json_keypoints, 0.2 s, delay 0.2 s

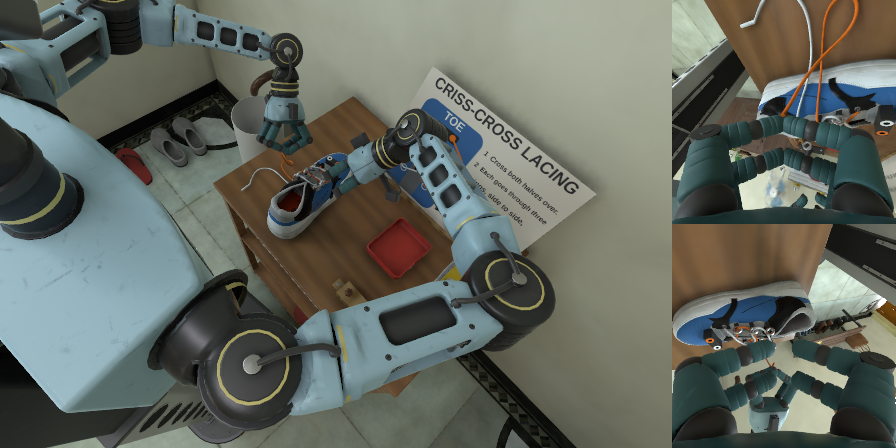R 432 -65 185, -33 50 -80, -93 0 38, 14, tips 19 -15 109, 19 15 109, -19 15 109, -19 -15 109. L 434 79 134, -47 -40 -79, 86 -41 -31, 0, tips 19 5 109, 19 -6 109, -19 -5 108, -19 5 108. Base. Camera 87 -280 820, 38 21 -90, 63 -77 9
{"right": {"points": [471.3, -125.1, 280.9, 447.4, -64.9, 178.5, 416.2, -65.0, 191.2], "thumb": [18.6, -15.2, 109.0], "index": [18.6, 14.6, 108.8], "middle": [-18.6, 14.9, 109.0], "ring": [-18.6, -15.1, 109.0]}, "left": {"points": [490.7, 126.4, 228.4, 442.6, 74.6, 130.9, 425.4, 82.9, 137.0], "thumb": [18.6, 5.2, 108.5], "index": [18.6, -6.0, 109.2], "middle": [-18.6, -4.9, 108.2], "ring": [-18.6, 4.9, 108.2]}, "base": [0.0, 0.0, 0.000]}

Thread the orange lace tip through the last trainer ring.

{"right": {"points": [468.9, -133.0, 221.7, 446.3, -64.6, 124.3, 415.2, -65.0, 137.0], "thumb": [18.6, -15.4, 108.9], "index": [18.6, 14.7, 108.8], "middle": [-18.6, 14.9, 108.3], "ring": [-18.6, -14.4, 108.3]}, "left": {"points": [481.5, 103.7, 236.2, 452.4, 42.4, 136.7, 433.8, 42.4, 144.1], "thumb": [18.6, -3.7, 100.8], "index": [18.6, 9.0, 95.8], "middle": [-18.6, 8.0, 96.3], "ring": [-18.6, -8.8, 96.3]}}
